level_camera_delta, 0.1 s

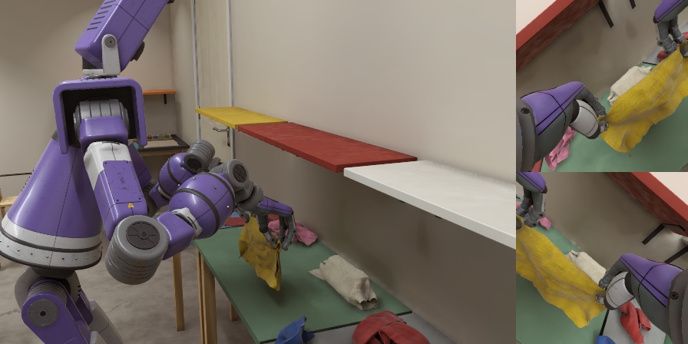R 39 428 1135, 13 99 5, 87 -13 48, 0, tips 15 41 123, 20 55 125, 4 55 125, -12 51 122. L -33 427 1334, 13 99 4, -98 13 -15, 0, tips 16 -42 122, 21 -57 124, 4 -57 124, -13 -54 122. Base. Camera 605, 0 22 98, 100 2 0

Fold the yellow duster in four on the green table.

R500500500500500500500t501506498i500496498m500499500r500500500 L500500500500500500501t500498499i500501500m500499499r500500500 B500500500
